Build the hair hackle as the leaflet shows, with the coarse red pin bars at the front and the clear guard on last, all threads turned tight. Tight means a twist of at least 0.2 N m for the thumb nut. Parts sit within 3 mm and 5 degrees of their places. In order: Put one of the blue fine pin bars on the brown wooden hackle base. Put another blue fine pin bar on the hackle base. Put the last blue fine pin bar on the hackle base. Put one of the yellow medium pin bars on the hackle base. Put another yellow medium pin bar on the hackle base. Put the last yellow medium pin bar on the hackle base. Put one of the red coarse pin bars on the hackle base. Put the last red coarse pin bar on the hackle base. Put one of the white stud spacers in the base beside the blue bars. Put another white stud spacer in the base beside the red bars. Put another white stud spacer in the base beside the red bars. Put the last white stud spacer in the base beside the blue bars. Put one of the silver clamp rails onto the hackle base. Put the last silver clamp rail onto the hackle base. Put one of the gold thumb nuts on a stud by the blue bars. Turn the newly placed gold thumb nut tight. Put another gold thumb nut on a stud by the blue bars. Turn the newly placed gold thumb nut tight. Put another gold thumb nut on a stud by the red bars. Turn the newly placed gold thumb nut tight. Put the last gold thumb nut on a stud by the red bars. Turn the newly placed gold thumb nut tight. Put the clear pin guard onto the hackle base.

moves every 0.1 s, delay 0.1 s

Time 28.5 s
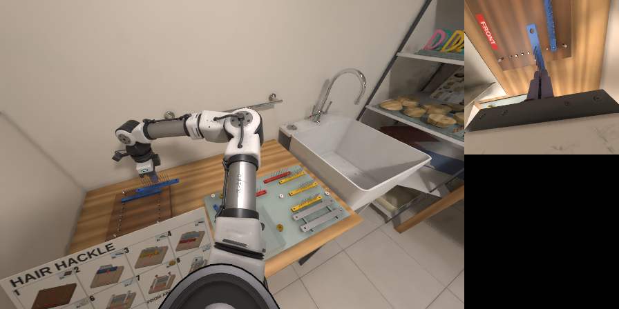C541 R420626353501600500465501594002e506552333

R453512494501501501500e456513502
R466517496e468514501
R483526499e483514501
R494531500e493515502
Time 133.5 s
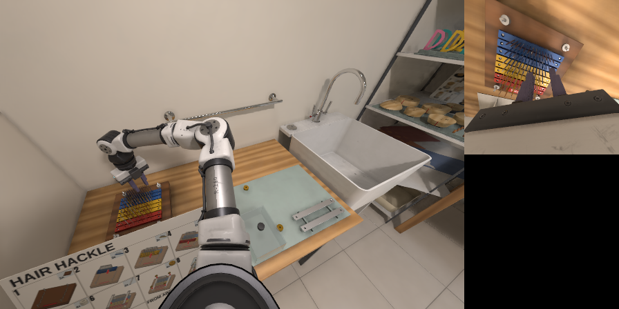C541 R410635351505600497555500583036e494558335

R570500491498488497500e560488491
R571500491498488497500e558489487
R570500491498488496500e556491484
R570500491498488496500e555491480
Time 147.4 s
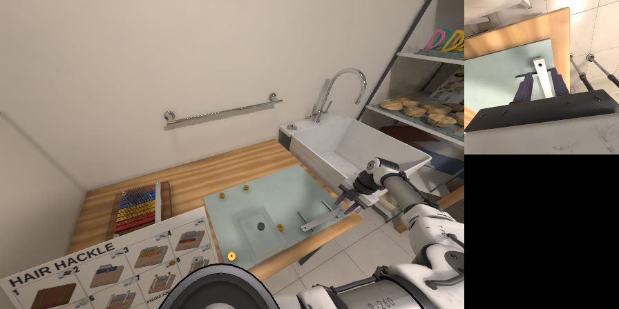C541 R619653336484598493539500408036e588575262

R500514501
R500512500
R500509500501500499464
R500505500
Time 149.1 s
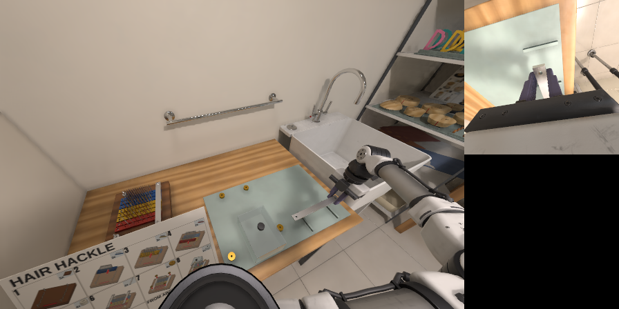C541 R602638339485599494539500408021e588566258

R422491512e497487504
R420496512e497490510
R420499511e496492516
R419500511e495494522
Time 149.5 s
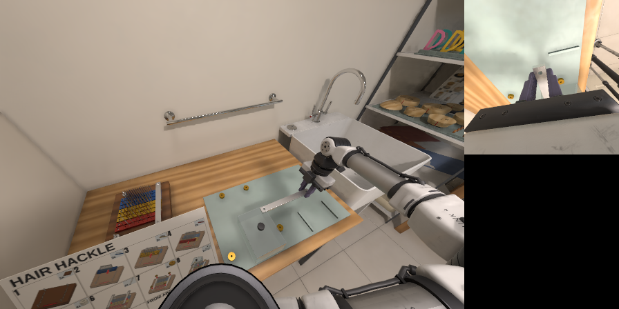C541 R571634344485599493539500408021e587560259

R420501510e494496527
R420500509e492495532
R420500508e489495537
R420500508500499501500e485495542
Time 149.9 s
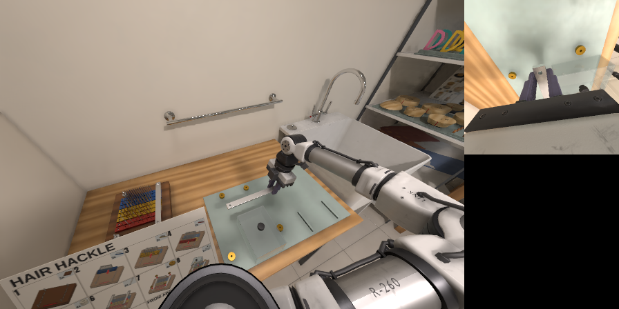C541 R540635348485599493539500408021e584557269

R420500507500493501500e481498547
R420500506500486501500e477501551
R421499505500480501500e471504555
R421499505500478501500e465506557
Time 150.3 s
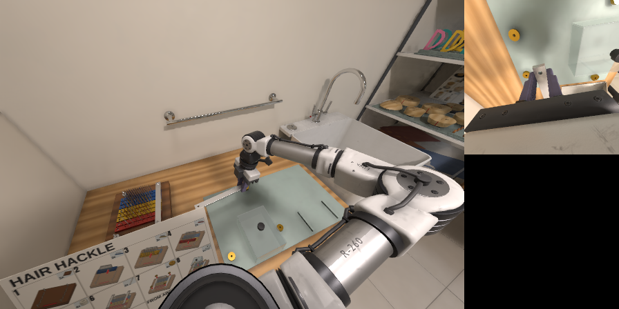C541 R504635351486599491553500415021e574556293

R421499504500477501500e460507556
R421500503500477501500e452505555
R421500502500476501500e447507552
R422500502500477501500e442508548
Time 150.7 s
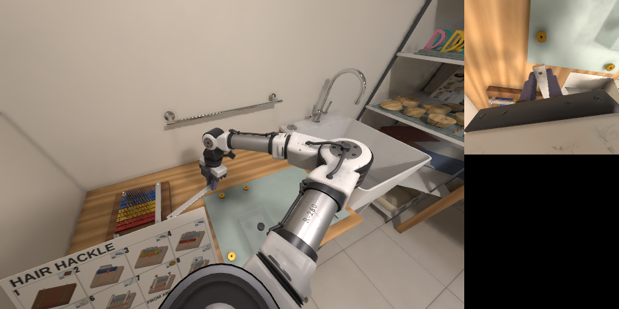C541 R476635352489599487575500434021e560557310

R422499502500477501500e437511544
R422499501500477501500e431510539
R421500500500477501500e427510533
R421500500500477501500e425510526
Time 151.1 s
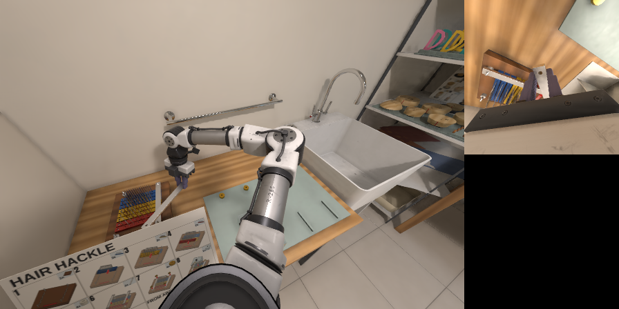C541 R445635352494598484592500461021e535561328

R422499499500477500500e423511519
R422499499500477500500e420511512
R422500498501477501500e418511505
R422500498501477501500e416512497
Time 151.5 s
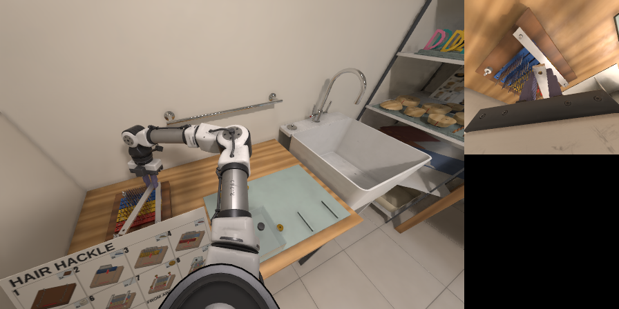C541 R413634352499598482600499493021e504565336

R424502498500478501500e417512488
R428503498500480501500e417513481
R439506498501482501500e427512476
R451507498501486501500e438511474
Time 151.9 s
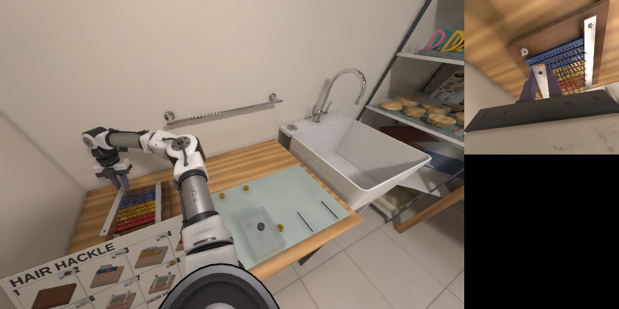C541 R384636351504598482597500523021e470570332

R469513500501491500500
R483518501500495500500
R495520502
R499516501
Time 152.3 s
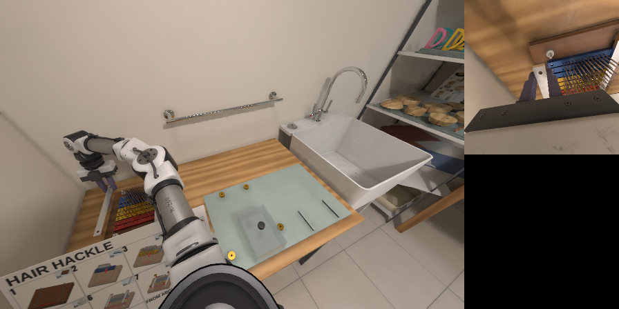C541 R372639350506598483594500534021e451573324

R500508501
hold
hold
R501500500
hold
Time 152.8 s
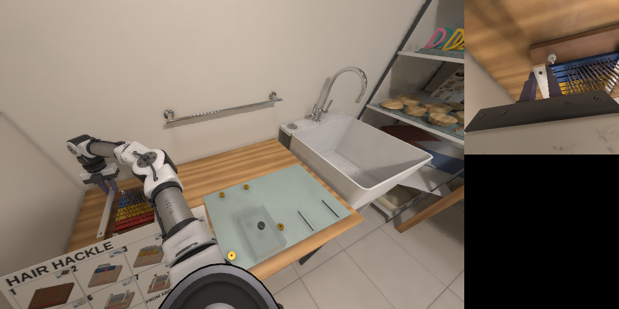C541 R372643351506598484594500534021e450576323

hold
R506501502e507494503
R512502505e512495507
R516505506
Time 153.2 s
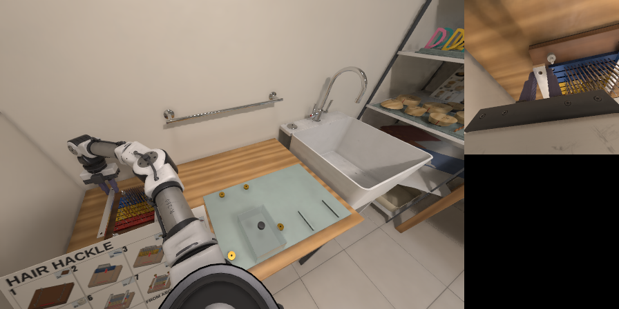C541 R373643351506598484594500534021e451576324

R514509505
R509509503
R504508501
R501511500
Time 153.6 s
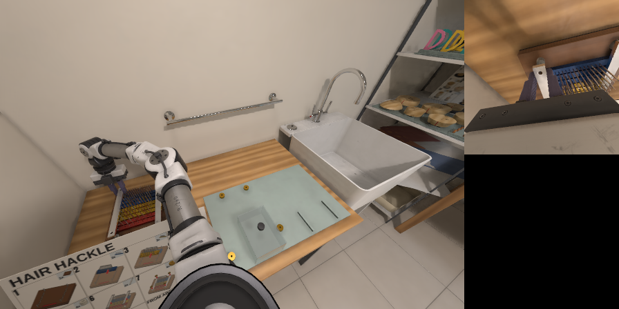C541 R378647353506598484594500534021e456577327

R500514500
R499514500
R499511500
R500506501
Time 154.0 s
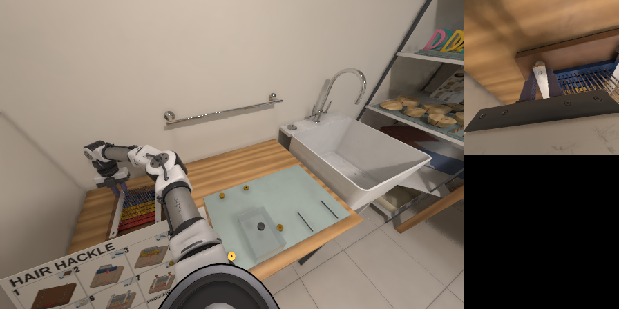C541 R378652353506598482594500534022e456581326

hold
hold
R500502500
R499502500500501500500
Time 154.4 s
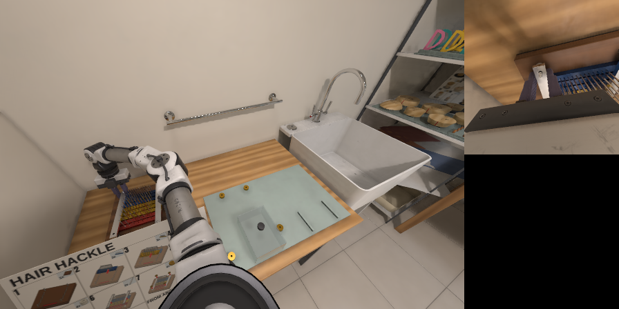C541 R378653353506598484594500534021e456581327

hold
R500502501501501500500
R500502501501500501500
R500502501502500501500
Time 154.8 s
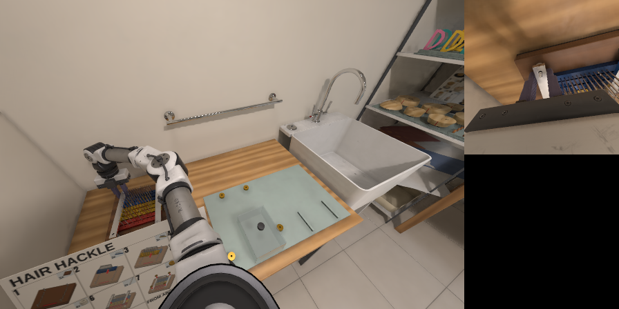C541 R378653353506599484594500533021e456581327

R500502501503500501500
R500502501503500501500
R500502501503500501500
R500503501503500501500
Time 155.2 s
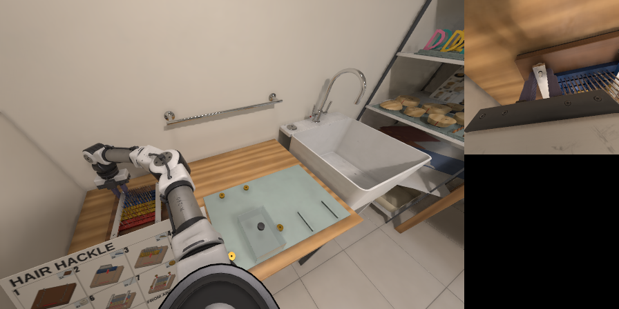C541 R378653353504599487594500534021e458580328

R500503501504500501500
R500503501504500501500
hold
hold
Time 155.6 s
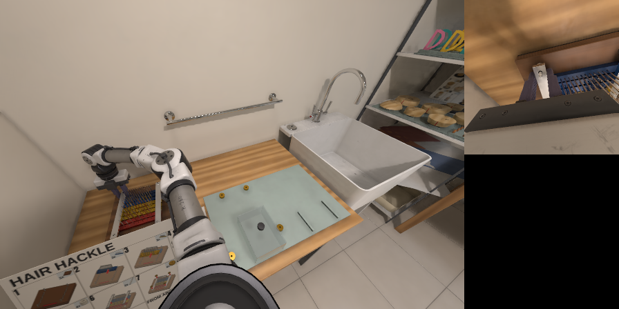C541 R378653353504599491594500534021e459579328

R500502500500500500500
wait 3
R501502500501500501500
R501502500502500501500
hold
R500502500502500500500
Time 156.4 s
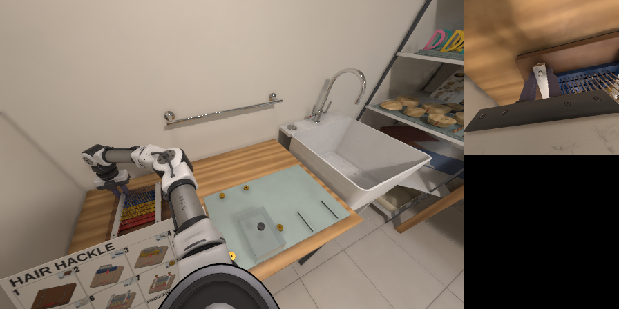C541 R378653353503600492594500534021e460579329

R500502500501500500500
R500503500502500501500
hold
hold
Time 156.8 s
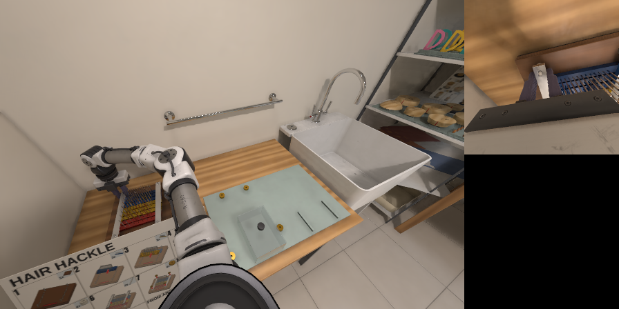C541 R378653353502600495594500534021e461578329

hold
R500503500500500500510
R500503500500500500508
hold
hold
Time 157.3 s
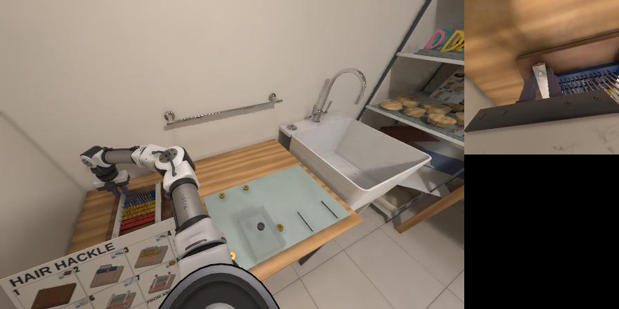C541 R378654353502600495594500534028e461578329

hold
hold
R500495501e501494501
R500489501
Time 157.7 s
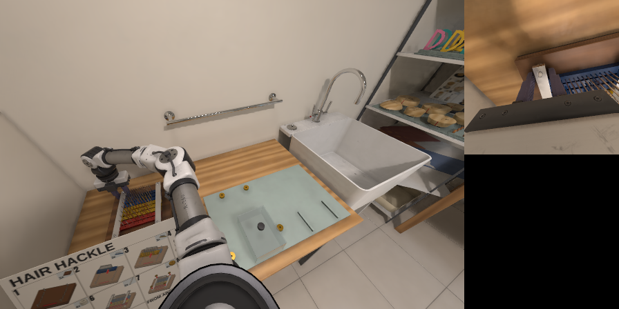C541 R378654353502600495594500534029e461578329

R500477500
R500465499
R503460501500499500500e505477501
R508466501500497500500
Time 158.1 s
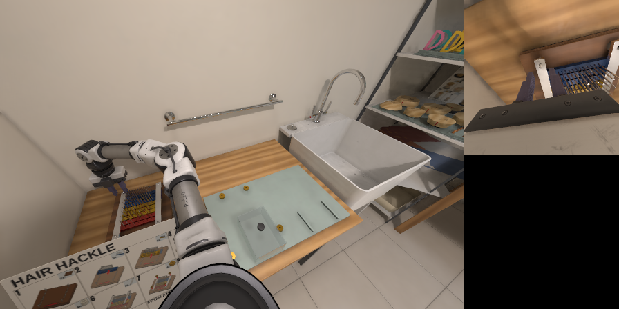C541 R378644353502600495594500534029e462575330

R521479502500491500511
R537488504500484500500
R554494507501478500500e553490515
R564496508501473500500e562489513
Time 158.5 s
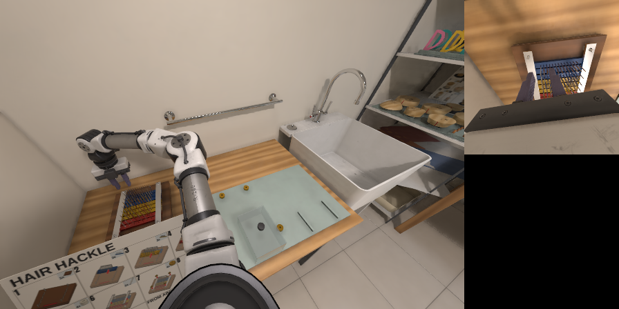C541 R388636354502600496588500548035e471567332

R569498508501471500500e566490509
R571500508500470500500e568493504
R571500508500470500500e567494499
R570500508500470500500e567496494
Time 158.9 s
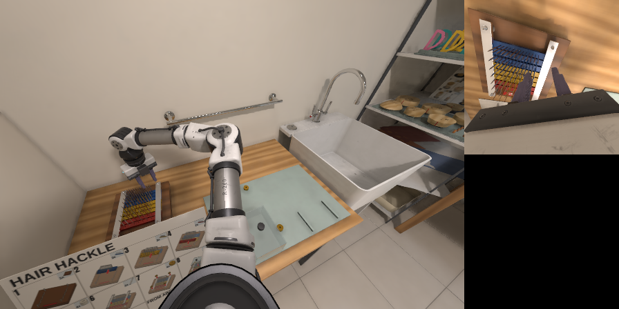C541 R416635357503600498562500578040e497563336

R570500508500470500500e564497490
R570501508500470500500e564498485
R570501509500471500500e561499481
R570501508500471500500e559501477
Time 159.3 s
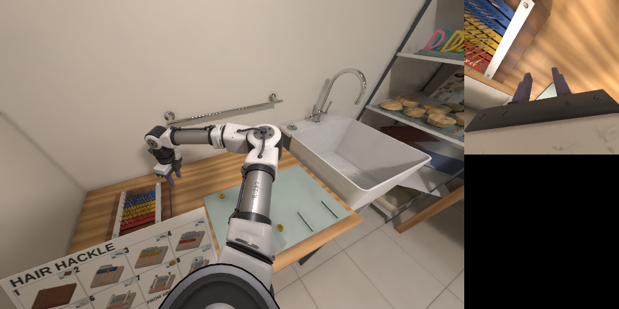C541 R444635360502600500525499597040e523562333

R570500508500471500500e555501474
R570500508500470500500e554502470
R569500508500470500500e550503468
R569500507499470500500e546503466
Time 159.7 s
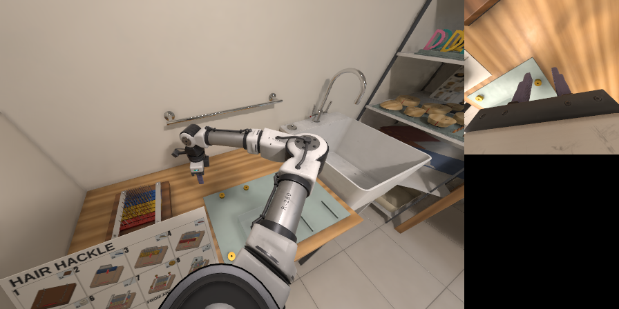C541 R472635364502600501485499599040e547562322

R569502507499471500500e542505465
R569506508500471500500e537506465
R567513508500471500500e533512467
R564522507500472500500e527516471
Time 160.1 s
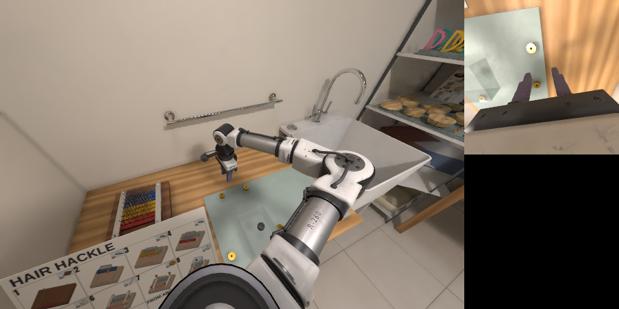C541 R499636367500600501447500585040e564564308

R554530506499477500500e520519478
R539535504500484500500e512518486
R522532502500490500500
R509525501
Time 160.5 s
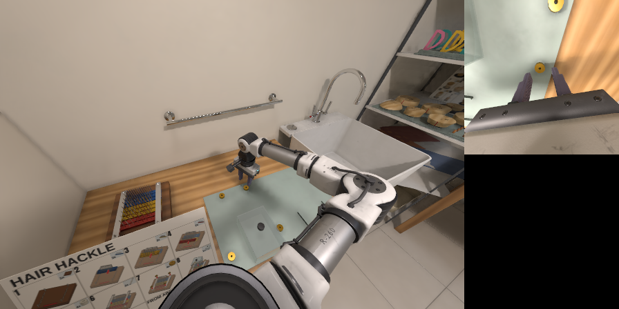C541 R519650369500600500424500565040e573573298

R502514501
R500506500
R500501500
hold
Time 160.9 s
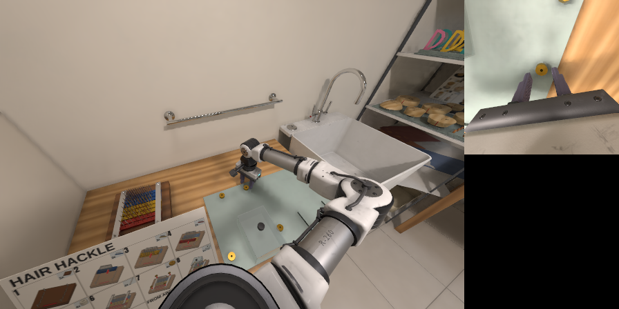C541 R520654369500600500424500564040e573575299

hold
R500503500500496500500
R500506500500493500500
R499512500500491500500
R499515500500492500500
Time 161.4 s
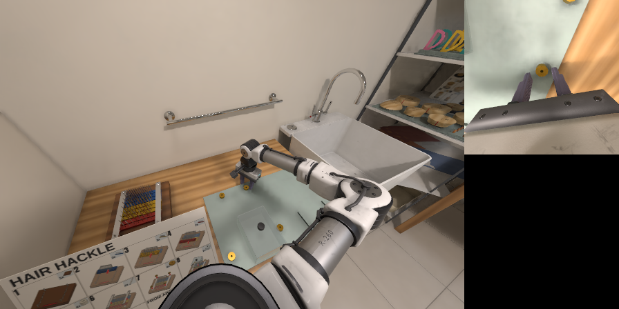C541 R520656369500600500419500558040e573577299

R500515500500494500500
R501511500500498500460
R500506500
Re499496502
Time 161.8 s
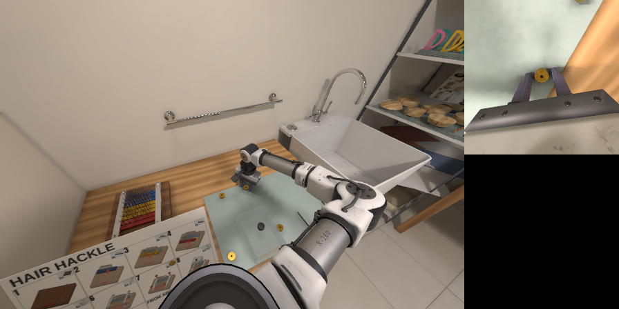C541 R520660369500600500416500554040e573579299

hold
hold
hold
R500499500
R500493500
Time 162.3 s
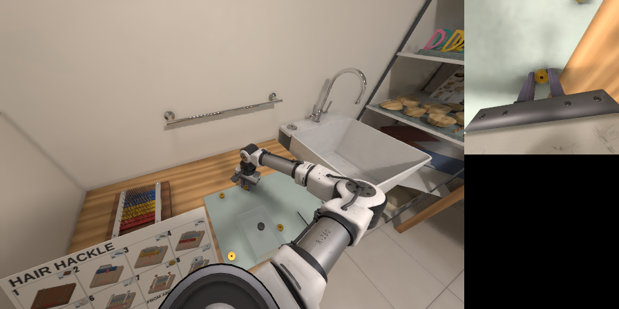C541 R520660369500600500416500555026e573578299

R499485500500499500500
R495471498500498500500
R489459497500495500500
R477450494500491499500e495473504
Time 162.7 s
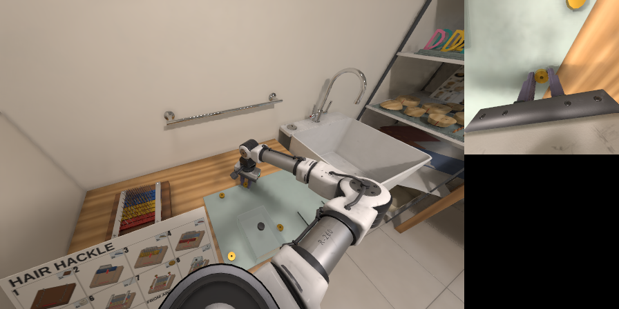C541 R518652368500600500415500553026e573575299

R466450492500487499500e490473510
R454456490500483500500e485477516
R447466489499480500500e481484521
R440478489499477500500e475490527
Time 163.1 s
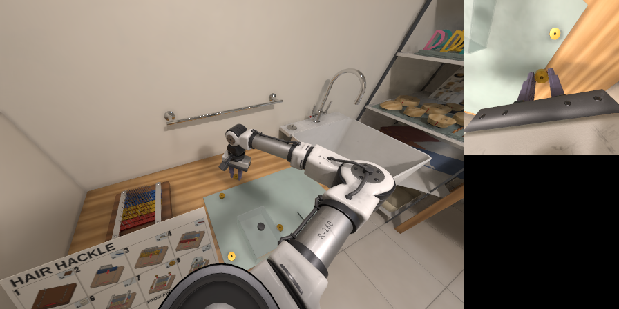C541 R504634365500600500406500535026e570566302

R436487491500475500500e470495531
R434494493500475501500e464499534
R434498495500475500500e459500535
R434500498500474500500e456503534
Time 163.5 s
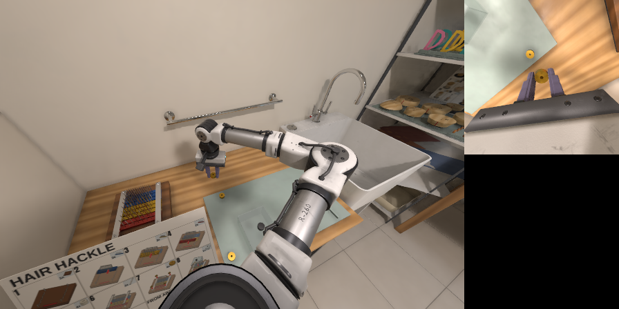C541 R478629362500600500400500502026e558563314

R434500500500474500500e451505533
R434500502500475501500e448506530
R434501504500475501500e445506527
R434501506500475501500e443505523
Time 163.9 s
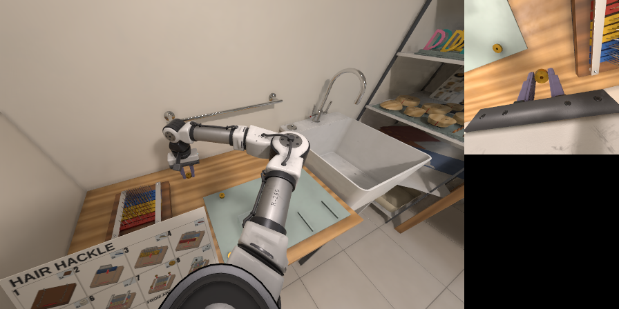C541 R452629362501600500406500467026e538564327

R434502508500475500500e439508520
R436504511501475500500e439508515
R440506512501476501500e440509511
R450509511500480501500e450510506
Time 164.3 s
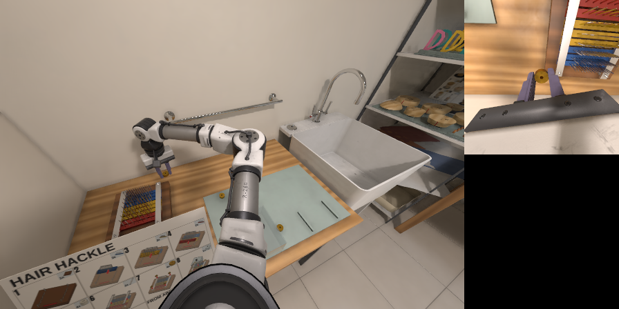C541 R423631366501600500426500433026e508568337

R461511510500485501500e460510503
R478513507501492501500
R491512504
R499508501
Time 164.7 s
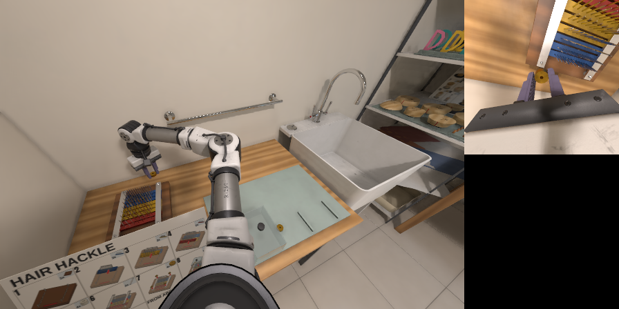C541 R412635368500600500436500423026e497571337

R500503500500500500500
hold
hold
R501506500
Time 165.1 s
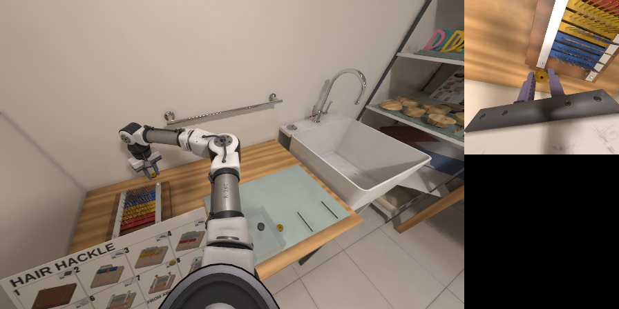C541 R412636368500600500436500423026e497572337

R501513500
R500521499
R500523499
R500519500e499506500
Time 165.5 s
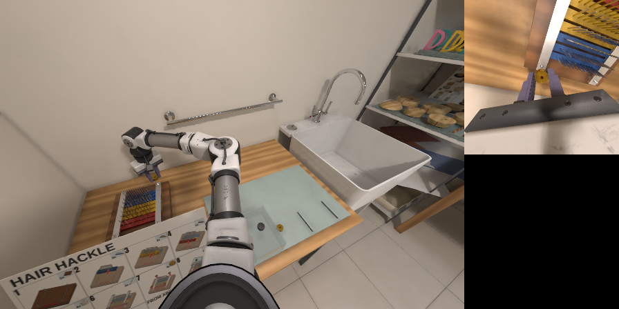C541 R412642368500600500436500423026e497575337

R500514500
R500509500
R500508500
R500507500
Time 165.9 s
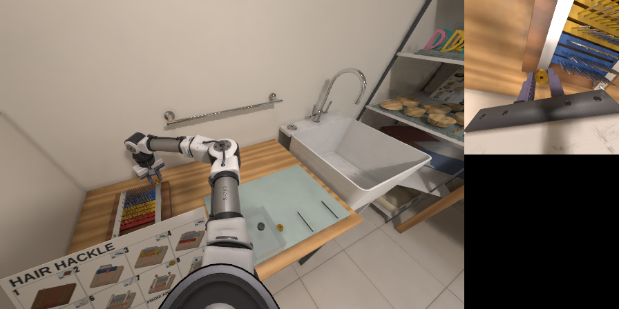C541 R412647368500600500436500423026e496577337

R500507500
hold
hold
R500502501500523500500
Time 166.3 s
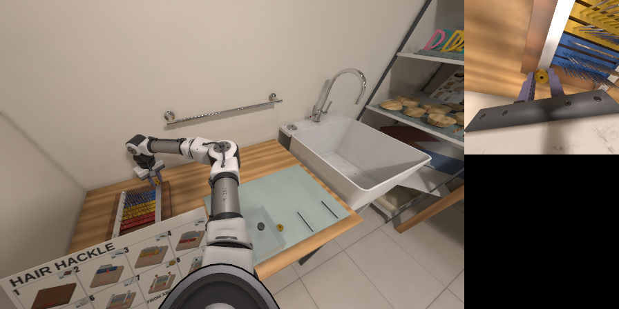C541 R412649368500600500436500423026e496578338

R501502500500547500500e500498501
R501502500500562500500
R501502500500563500500
R501502500500563500500e500500501
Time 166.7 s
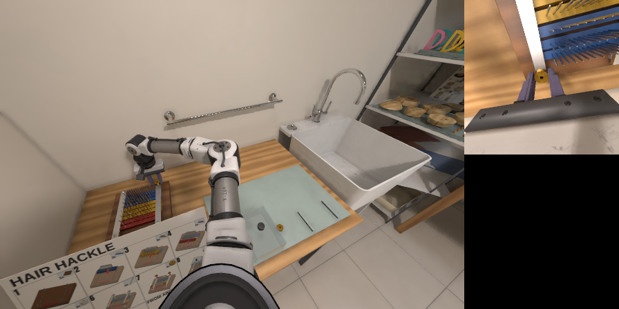C541 R412649368500600500403500475026e496578338

R501502500499563500500
R501502500499563500500
R501502500499563500500e501498500
R501502500500563500500
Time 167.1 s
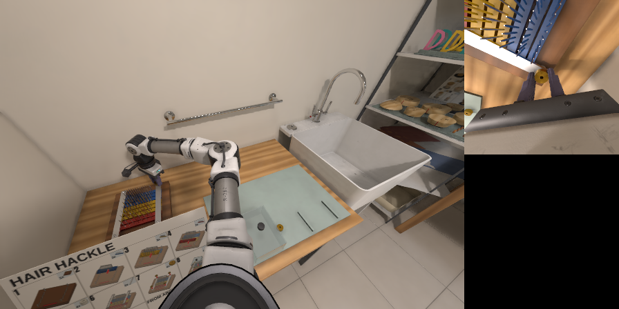C541 R412649368500600500418500557026e496579338

R501502500500563500500
R501502500499563500500
R501502500499563500500
R501502499499563500500
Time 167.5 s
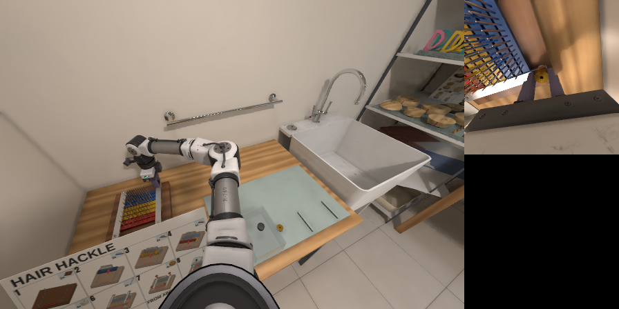C541 R412650368500600500489500599026e496579338

R501502499499563500500
R500502499499563500500
R500502499499563500500
R500502499499563500500
